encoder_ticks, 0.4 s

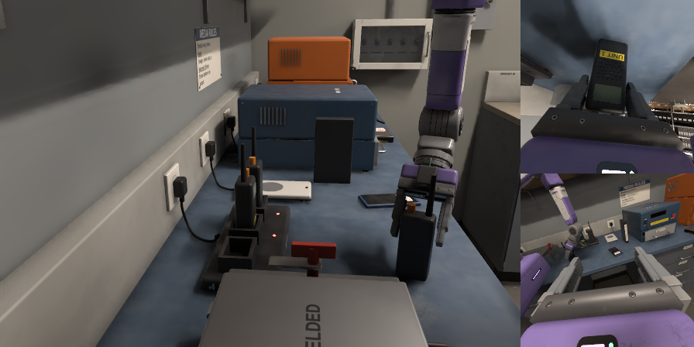R joints 28 45 4 118 68 69 18, 407 -74 276, 17 98 -7, 98 -17 -5, 94. L joints 27 46 -19 122 118 -42 0, 156 434 87, -59 25 -77, -39 -92 0, 65. Torso joints 393. Camera -557 631 446, 94 11 -33, 11 -99 -1
2365,2558,2096,3396,2824,2829,2248,94,2358,2571,1832,3435,3386,1570,2053,65,393

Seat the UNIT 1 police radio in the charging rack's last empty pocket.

2365,2558,2096,3396,2824,2829,2247,94,2361,2561,1831,3437,3385,1566,2042,44,393
